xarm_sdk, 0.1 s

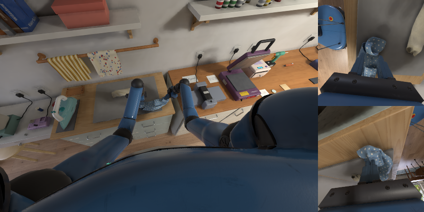R 573 -188 925, 10 56 -83, -98 18 1, 3. L 556 16 976, 7 0 -100, 100 -7 7, 38. Base. Camera 94 -15 1710, 47 -11 -88, -23 -97 0
right.set_servo_cartesian([572.9, -188.0, 925.1, 179.6, 34.4, -100.9])
right.set_gripper_position(24)
left.set_servo_cartesian([556.1, 15.9, 976.4, 176.3, -0.5, 85.8])
left.set_gripper_position(340)
base.move(0.0, 0.0, 0.0)

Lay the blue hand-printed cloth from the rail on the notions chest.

right.set_servo_cartesian([573.1, -188.2, 925.6, 179.7, 35.9, -100.8])
right.set_gripper_position(0)
left.set_servo_cartesian([561.0, -26.9, 974.3, 177.4, -0.1, 84.6])
